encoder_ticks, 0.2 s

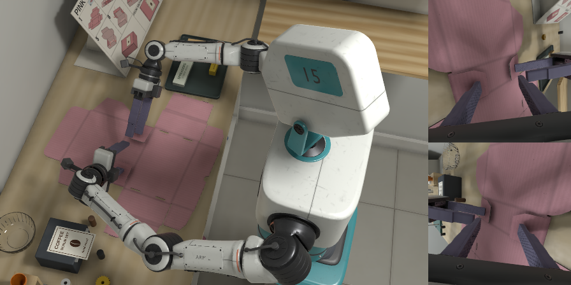R joints 55 32 -52 51 106 -76 5, 584 -159 877, 4 76 -65, -3 -65 -76, 77. L joints 60 6 -55 40 96 -68 12, 587 -62 875, -4 -76 -65, -3 -65 76, 76. Torso joints 405. Base. Camera 83 718 2399, 14 -51 -85, -95 -30 2
2675,2415,1460,2632,3253,1179,2099,77,2731,2112,1419,2504,3140,1270,2189,76,405,0,0,2048

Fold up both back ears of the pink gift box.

2669,2417,1462,2639,3251,1186,2104,77,2731,2108,1420,2494,3141,1270,2182,76,405,0,0,2048
